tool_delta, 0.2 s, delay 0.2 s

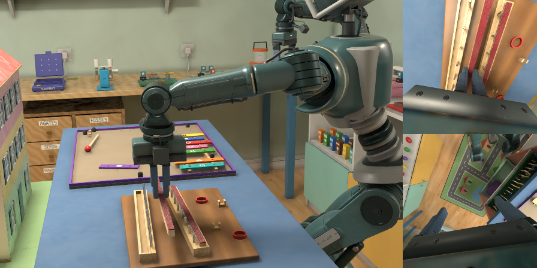R 297 276 1951, 0 100 0, -55 0 -84, 110. L -95 427 1090, 0 100 1, 98 0 18, 11. Base. Camera 505, 0 26 96, 100 2 0

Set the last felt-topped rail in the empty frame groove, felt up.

R500500501 L499502542500500499489 B500500500
